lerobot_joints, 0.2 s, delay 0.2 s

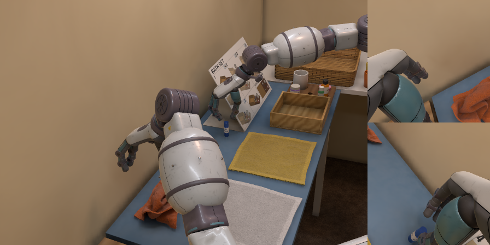R joints -31 115 61 99 94 -45 8, 802 -370 903, 0 0 -100, 91 42 0, 32, tips 21 32 153, 30 84 155, 6 85 154. L joints 109 39 -48 101 52 -98 44, 837 185 1034, 0 0 -100, -100 0 0, 119, tips 22 14 152, 30 -130 154, 6 -130 154. Torso joints 300. Camera 343 943 1693, 38 -77 -50, -91 -40 -8
{"right_j1.pos": -31.2, "right_j2.pos": 114.8, "right_j3.pos": 61.5, "right_j4.pos": 99.1, "right_j5.pos": 93.7, "right_j6.pos": -44.9, "right_j7.pos": 8.1, "right_grip.pos": 27, "right_thumb_x.pos": 21.4, "right_thumb_y.pos": 31.6, "right_thumb_z.pos": 153.3, "right_index_x.pos": 29.5, "right_index_y.pos": 83.8, "right_index_z.pos": 154.8, "right_middle_x.pos": 5.8, "right_middle_y.pos": 84.8, "right_middle_z.pos": 154.1, "left_j1.pos": 108.8, "left_j2.pos": 38.7, "left_j3.pos": -47.8, "left_j4.pos": 100.5, "left_j5.pos": 51.9, "left_j6.pos": -98.2, "left_j7.pos": 43.7, "left_grip.pos": 100, "left_thumb_x.pos": 21.5, "left_thumb_y.pos": 13.6, "left_thumb_z.pos": 151.9, "left_index_x.pos": 29.9, "left_index_y.pos": -129.6, "left_index_z.pos": 153.6, "left_middle_x.pos": 5.8, "left_middle_y.pos": -130.1, "left_middle_z.pos": 154.5, "t1.pos": 300.5}

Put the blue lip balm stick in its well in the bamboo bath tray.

{"right_j1.pos": -32.4, "right_j2.pos": 114.7, "right_j3.pos": 60.4, "right_j4.pos": 99.4, "right_j5.pos": 92.5, "right_j6.pos": -42.9, "right_j7.pos": 8.6, "right_grip.pos": 24, "right_thumb_x.pos": 21.6, "right_thumb_y.pos": 33.9, "right_thumb_z.pos": 153.3, "right_index_x.pos": 29.5, "right_index_y.pos": 80.9, "right_index_z.pos": 154.5, "right_middle_x.pos": 5.8, "right_middle_y.pos": 83.2, "right_middle_z.pos": 154.1, "left_j1.pos": 108.8, "left_j2.pos": 38.7, "left_j3.pos": -47.8, "left_j4.pos": 100.5, "left_j5.pos": 51.9, "left_j6.pos": -98.2, "left_j7.pos": 43.7, "left_grip.pos": 100, "left_thumb_x.pos": 21.5, "left_thumb_y.pos": 13.6, "left_thumb_z.pos": 151.9, "left_index_x.pos": 29.9, "left_index_y.pos": -129.6, "left_index_z.pos": 153.6, "left_middle_x.pos": 5.8, "left_middle_y.pos": -130.1, "left_middle_z.pos": 154.5, "t1.pos": 300.5}
